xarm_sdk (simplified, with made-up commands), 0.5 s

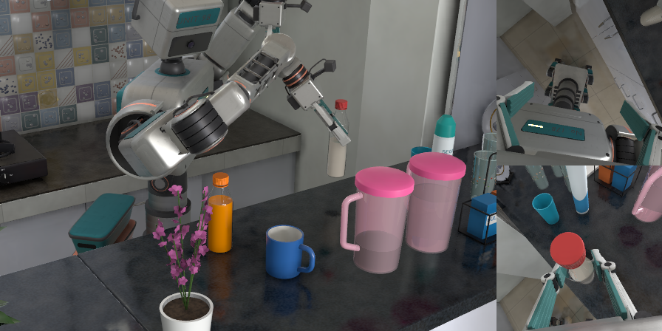R 550 -214 166, 63 11 -77, 17 -98 0, 45. L 340 -41 280, 0 0 -100, 0 -100 0, 144. Camera 609 -1931 793, -16 91 -39, 98 18 3
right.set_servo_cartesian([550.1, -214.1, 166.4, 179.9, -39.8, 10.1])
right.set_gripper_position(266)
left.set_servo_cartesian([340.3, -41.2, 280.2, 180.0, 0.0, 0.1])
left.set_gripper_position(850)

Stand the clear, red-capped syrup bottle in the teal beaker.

right.set_servo_cartesian([570.8, -201.7, 184.9, 179.9, -40.0, 8.1])
right.set_gripper_position(235)
